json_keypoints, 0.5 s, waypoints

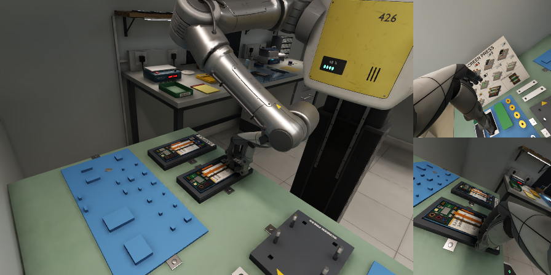R 417 -107 824, 19 -5 -98, -11 -99 3, 0, tips 18 41 122, 19 61 124, 7 49 67, -11 46 60. L 589 307 1111, 0 0 -100, -100 0 0, 104, tips 9 10 133, 25 -112 135, 7 -113 135, -11 -113 131. Base. Camera 850 219 1229, -60 -63 -50, -75 65 7
{"right": {"points": [394.4, -101.0, 941.4, 418.4, -97.1, 823.4, 416.1, -116.9, 824.0], "thumb": [18.1, 41.2, 122.2], "index": [18.9, 61.0, 124.2], "middle": [7.2, 48.7, 67.4], "ring": [-10.8, 46.3, 59.9]}, "left": {"points": [589.4, 306.7, 1231.3, 527.3, 306.6, 1111.5, 651.0, 306.6, 1111.2], "thumb": [8.8, 9.9, 133.1], "index": [24.9, -112.5, 134.8], "middle": [6.5, -112.6, 135.3], "ring": [-11.4, -113.2, 131.3]}, "base": [0.0, 0.0, 0.000]}

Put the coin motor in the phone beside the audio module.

{"right": {"points": [394.4, -100.9, 940.1, 418.7, -94.5, 822.1, 415.9, -119.4, 822.8], "thumb": [17.0, 35.4, 122.9], "index": [17.9, 65.7, 124.3], "middle": [7.2, 47.9, 67.9], "ring": [-10.8, 45.9, 60.2]}, "left": {"points": [589.4, 305.9, 1231.6, 527.3, 305.9, 1111.8, 651.0, 306.0, 1111.5]}, "base": [0.0, 0.2, 0.000]}
